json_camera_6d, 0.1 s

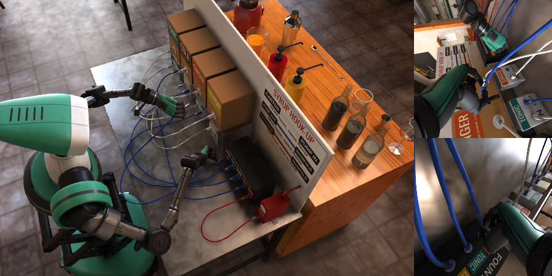R 61 106 1546, 87 17 45, -36 -41 84, 0, tips 18 34 107, 19 54 109, 7 44 69, -9 40 61, -21 40 55. L -104 -129 1498, 68 -9 72, -58 -67 46, 3, tips 20 -35 107, 20 -59 107, 7 -46 62, -10 -43 56, -22 -42 51. Base. Camera 2192, 0 -56 -83
{"right": {"position": [0.061, 0.106, 1.546], "rotation": [-0.330, 0.897, 0.293, -0.355, -0.406, 0.842], "gripper": 0.000, "thumb": [0.018, 0.034, 0.107], "index": [0.019, 0.054, 0.109], "middle": [0.007, 0.044, 0.069], "ring": [-0.009, 0.040, 0.061], "little": [-0.021, 0.040, 0.055]}, "left": {"position": [-0.104, -0.129, 1.498], "rotation": [-0.446, 0.735, 0.511, -0.576, -0.673, 0.464], "gripper": 0.003, "thumb": [0.020, -0.035, 0.107], "index": [0.020, -0.059, 0.107], "middle": [0.007, -0.046, 0.062], "ring": [-0.010, -0.043, 0.056], "little": [-0.022, -0.042, 0.051]}, "base": [0.000, 0.000, 0.000]}

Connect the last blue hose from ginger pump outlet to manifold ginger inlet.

{"right": {"position": [0.067, 0.103, 1.546], "rotation": [-0.329, 0.897, 0.295, -0.354, -0.407, 0.842], "gripper": 0.000, "thumb": [0.021, 0.058, 0.091], "index": [0.024, 0.031, 0.091], "middle": [0.007, 0.044, 0.066], "ring": [-0.009, 0.040, 0.058], "little": [-0.021, 0.040, 0.053]}, "left": {"position": [-0.104, -0.129, 1.498], "rotation": [-0.447, 0.735, 0.511, -0.576, -0.673, 0.464], "gripper": 0.000, "thumb": [0.021, -0.046, 0.101], "index": [0.021, -0.049, 0.101], "middle": [0.007, -0.046, 0.062], "ring": [-0.010, -0.043, 0.055], "little": [-0.021, -0.042, 0.051]}, "base": [0.000, 0.000, 0.000]}
